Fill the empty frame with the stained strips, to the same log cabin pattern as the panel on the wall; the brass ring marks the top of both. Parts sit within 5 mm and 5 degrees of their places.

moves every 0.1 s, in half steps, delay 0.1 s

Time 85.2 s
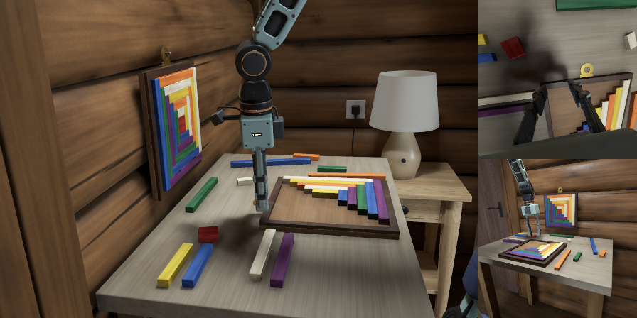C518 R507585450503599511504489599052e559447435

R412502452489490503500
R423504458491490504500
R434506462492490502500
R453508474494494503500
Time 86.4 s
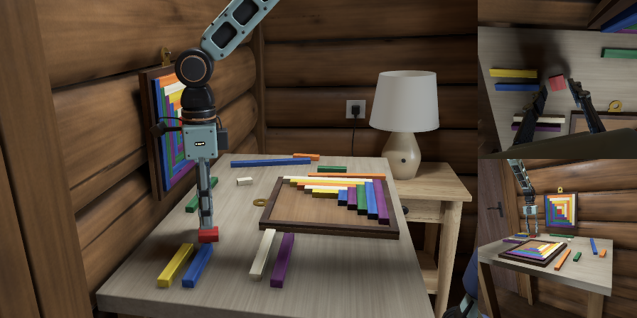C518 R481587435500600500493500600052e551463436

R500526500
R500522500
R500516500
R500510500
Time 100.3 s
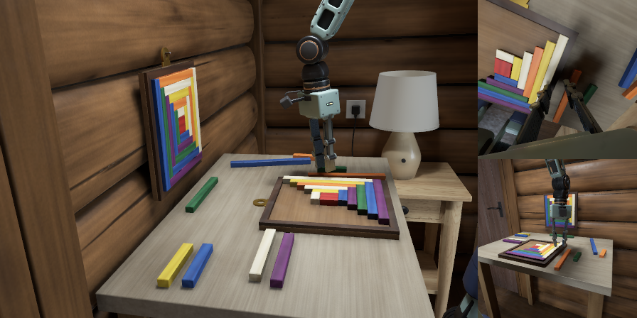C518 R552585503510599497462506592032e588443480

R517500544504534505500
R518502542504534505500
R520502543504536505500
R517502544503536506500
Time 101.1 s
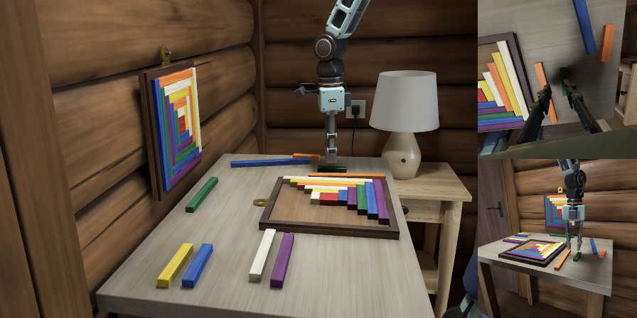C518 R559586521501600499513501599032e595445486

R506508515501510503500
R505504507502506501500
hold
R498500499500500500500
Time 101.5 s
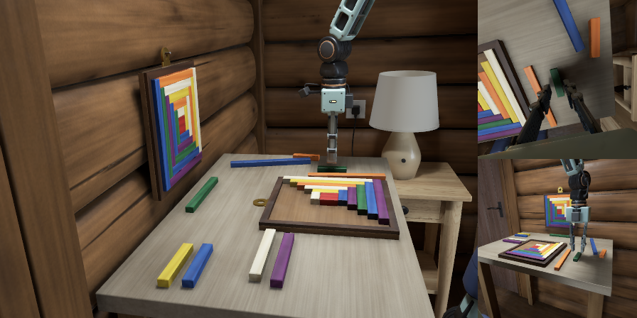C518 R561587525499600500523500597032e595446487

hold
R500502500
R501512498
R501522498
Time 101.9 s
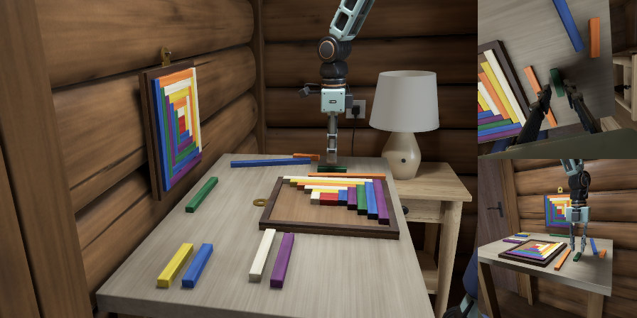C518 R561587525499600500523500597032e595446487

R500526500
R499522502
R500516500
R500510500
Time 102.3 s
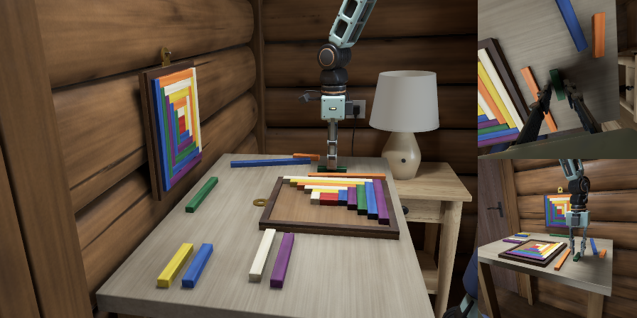C518 R561592525500600500523500597032e594449489

hold
hold
R500500500500500500482
hold
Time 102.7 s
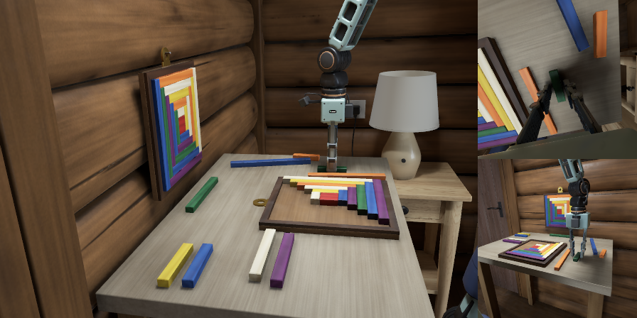C518 R561594525500600500523500597032e593450489

hold
hold
hold
hold
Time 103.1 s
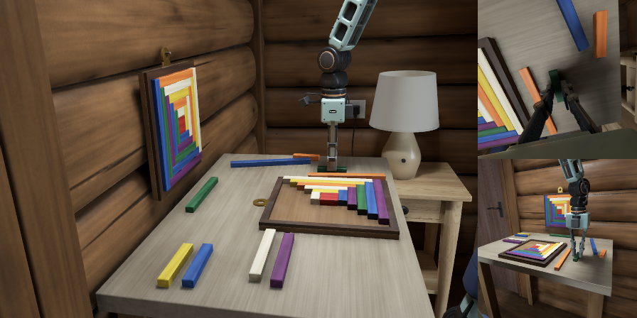C518 R561594525500600500523500597019e593450489

R500498500500500500494
R500486500
R497472496
R494458481503500499500
R491454459504500497500
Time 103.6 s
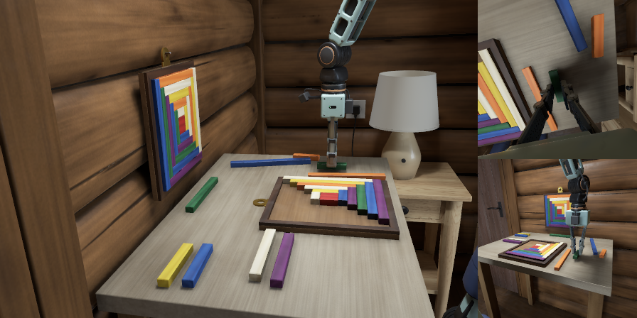C518 R560590524499600500523500597019e594448488

R483464434508500498500
R479480413511500497500
R477492403511500497500
R477498403509500496500
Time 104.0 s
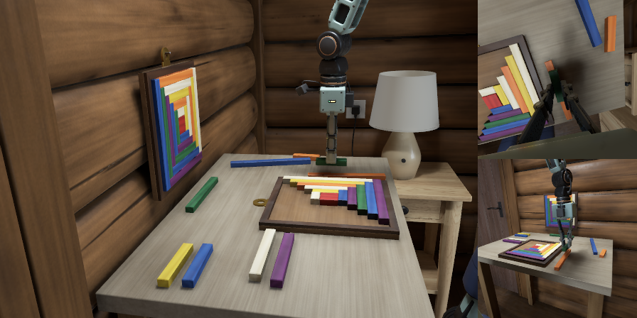C518 R557583508501600507523493597019e589438475

R477500403509500496500
R477500403511500497500
R476500403511500497500
R476500403511500497500
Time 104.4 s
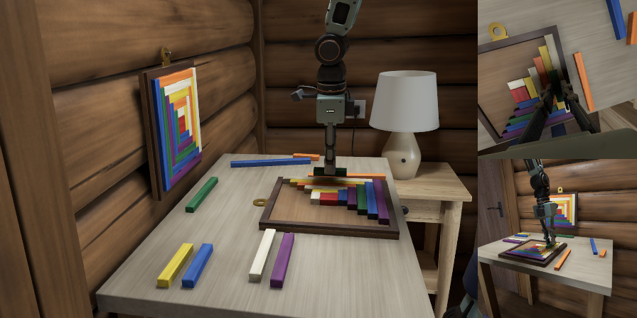C518 R552583487503599515523485596019e578434455

R476500403511500497500
R477500403511498497500
R481502414509498496500
R483506427508500498500
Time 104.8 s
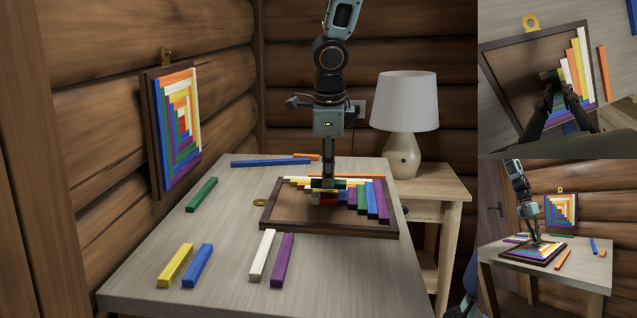C518 R547583466505597523522477595019e570434431

R486508449
R492508468503500499500
R497506485
hold
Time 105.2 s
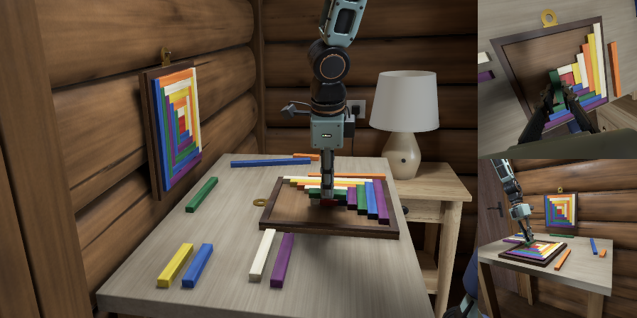C518 R545585457506596526522473594019e567437417

hold
hold
R500510500
R500522500
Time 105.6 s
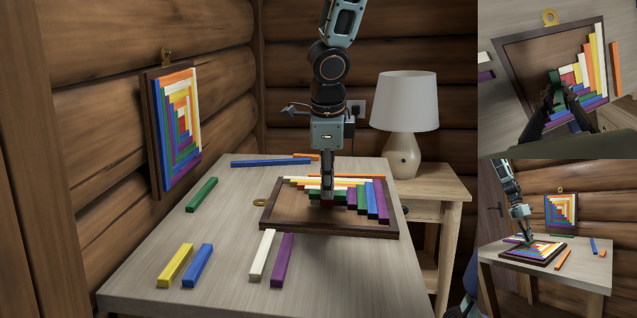C518 R544585456506596526522473594019e567437416

R499524502
R501520503
R506512506
R508508507
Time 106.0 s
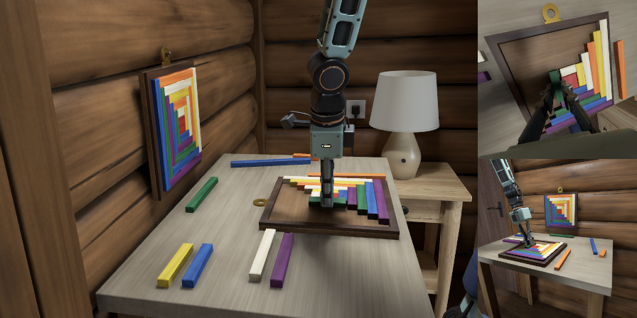C518 R545590457506596526522473594019e564441417

hold
R501500498
R497500496
R499500497500500500510
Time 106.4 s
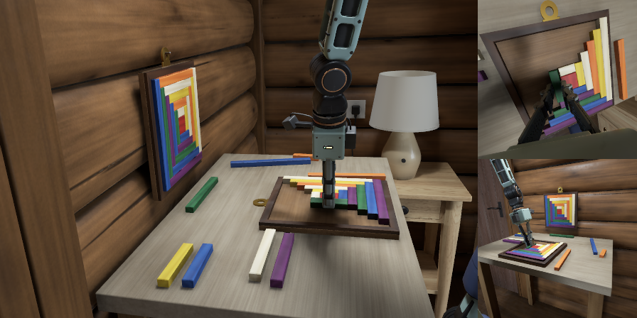C518 R545590457506596526522473594019e563441417

R500500500500500500507
R500500500
hold
R500498500
R499486502
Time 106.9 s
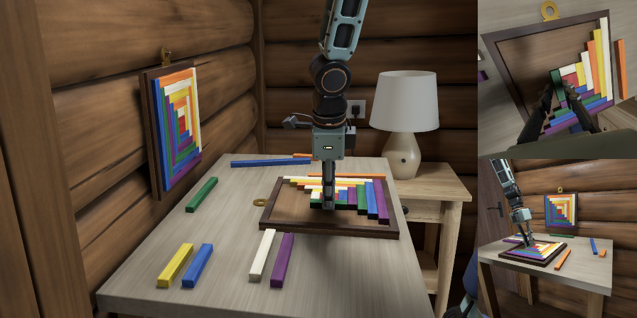C518 R545590457506596526522473594026e563441417

R500476509
R499476536497502501500
R499482565495502502500
R500492589492502502500
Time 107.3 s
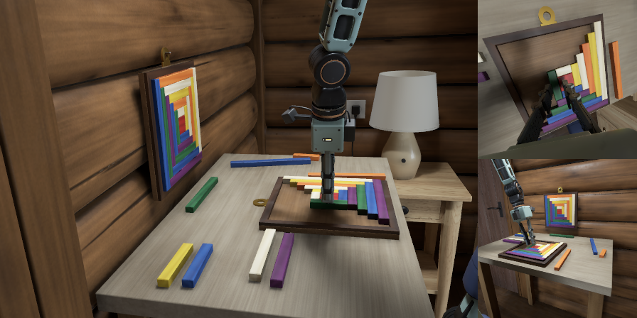C518 R545586460506596526522474594026e566438420

R499496602492502502500
R498500604492504502500
R498500604492504502500
R498500604494502503500
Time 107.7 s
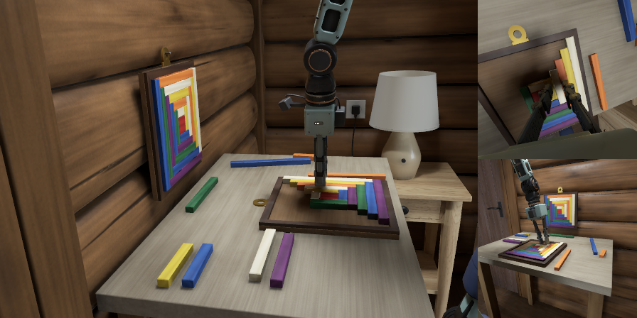C518 R545585484505598519525480595026e570438448

R497500606494502503500
R498500604492504502500
R497500606491504504500
R497500606493502505500
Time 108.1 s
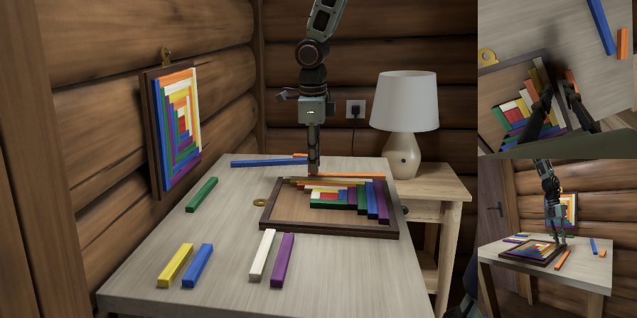C518 R544585504504599514527486595026e575441463

R498500604494502503500
R498500604494504503500
R497502606494504503500
R498502604492504502500
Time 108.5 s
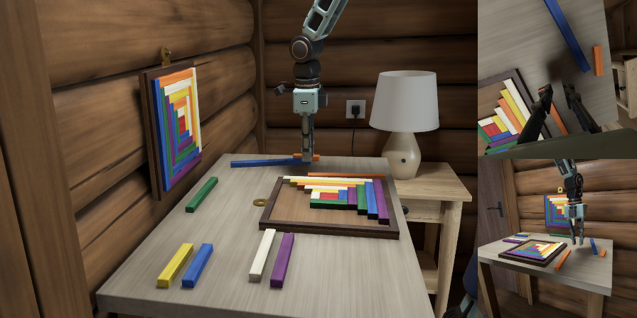C518 R544585530502600507530493595026e584452484

R497502601492502502500
R500504593494502503500
R498506579496502503500
R497508555499502502500
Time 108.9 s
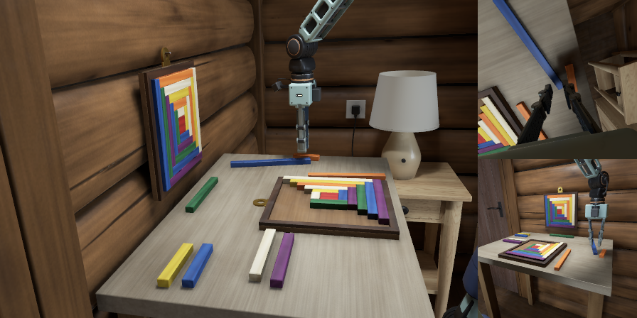C518 R544586551500600501532499595026e588466495

R497510535499502502500
R499506515
hold
hold
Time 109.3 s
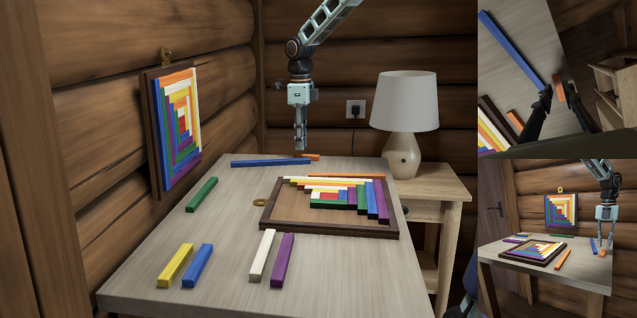C518 R543587557500600499533501594026e588472497

R500500500
R500502500
R500512500
R500524500
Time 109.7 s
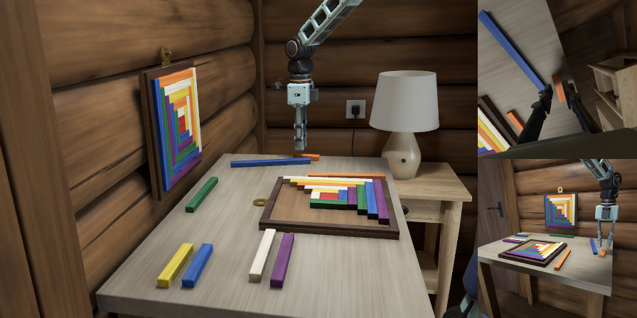C518 R543587557500600500533500594026e588471497

R500526500
R500522500
R500516500
R499510502
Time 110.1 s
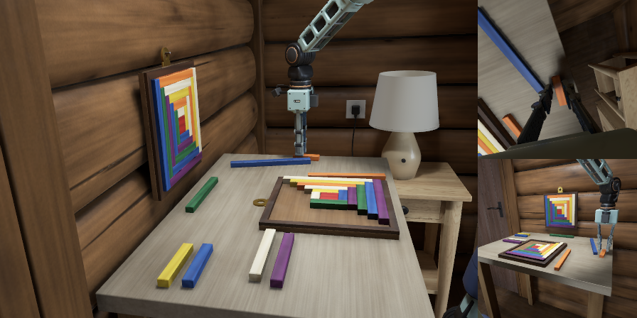C518 R543592557500600500533500594026e588475498

R499504502
hold
R500500500500500500488
R500500500
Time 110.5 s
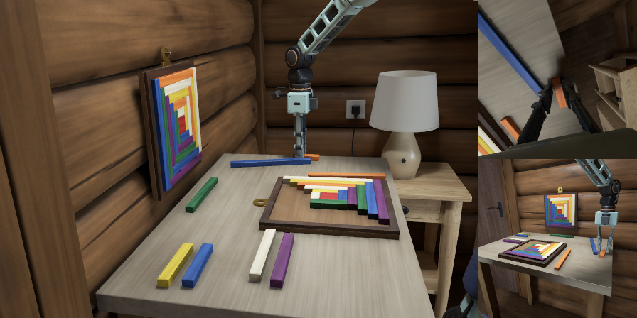C518 R543594557500600500533500594026e587476498

hold
hold
R500498500
R500486500500500500494
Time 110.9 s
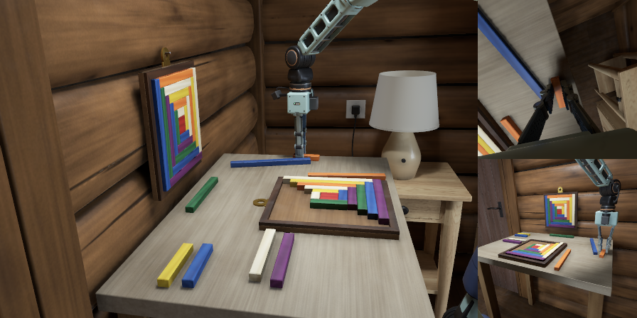C518 R543594557500600500533500594019e587476498

R500470496
R499458481501510498500
R496456461500520496500
R492464443498528495500
